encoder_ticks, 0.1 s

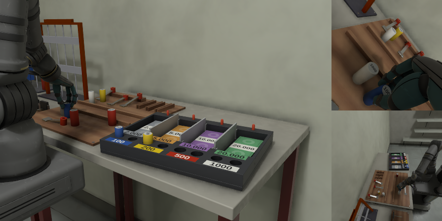R joints 76 14 125 139 -67 38 92, 340 207 49, 0 -1 -100, 99 11 0, 15, tips 12 28 105, 19 55 106, 2 56 107. Torso joints 441. Base. Camera -234 -670 324, 76 59 -29, 61 -79 -1
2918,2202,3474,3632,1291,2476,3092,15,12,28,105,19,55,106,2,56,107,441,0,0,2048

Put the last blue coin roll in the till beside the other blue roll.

2935,2315,3507,3609,1303,2578,3010,0,12,40,101,18,50,106,3,50,105,441,0,0,2048
